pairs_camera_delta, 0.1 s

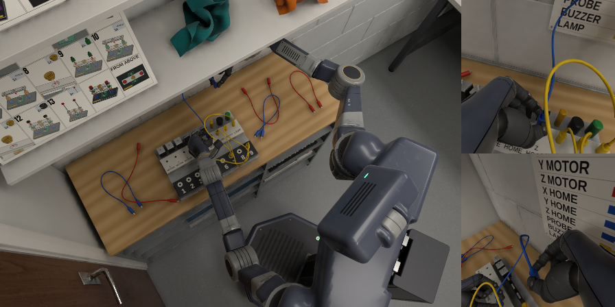R -53 -254 1337, -31 84 44, -90 -41 13, 2, tips 15 35 124, 16 58 125, 7 45 63, -10 43 56, -22 42 51. L -91 -70 1448, 33 -39 86, 87 48 -12, 1, tips 16 -36 124, 16 -59 125, 6 -45 63, -10 -43 56, -22 -42 51. Base. Camera 1444, 1 -32 -95

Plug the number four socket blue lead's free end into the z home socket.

R: position x=+0 y=+0 z=+0 grip=-2 thumb thumb_x=+2 thumb_y=+17 thumb_z=-6 index index_x=+2 index_y=-16 index_z=-6 middle middle_x=+0 middle_y=+0 middle_z=+0 ring ring_x=+0 ring_y=+0 ring_z=+0 little little_x=+1 little_y=-1 little_z=+0 | L: position x=+2 y=-1 z=+13 rotation rx=+0.4 ry=+0.0 rz=+0.0 grip=-1 thumb thumb_x=+2 thumb_y=-17 thumb_z=-6 index index_x=+2 index_y=+16 index_z=-6 ring ring_x=+0 ring_y=+1 ring_z=+0 little little_x=+1 little_y=+0 little_z=+1 | base forward=+0 left=+0 turn_left=+0.0
